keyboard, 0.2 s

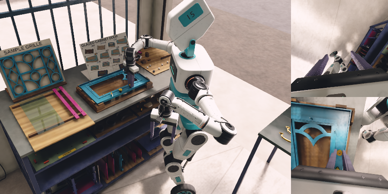R -63 1042 1483, 1 100 0, 61 0 -79, 22. L 126 954 890, 0 100 0, -96 0 26, 95. Base. Camera 1123, 3 61 79, 100 -4 0

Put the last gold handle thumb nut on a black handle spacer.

R> r1 e20 x22
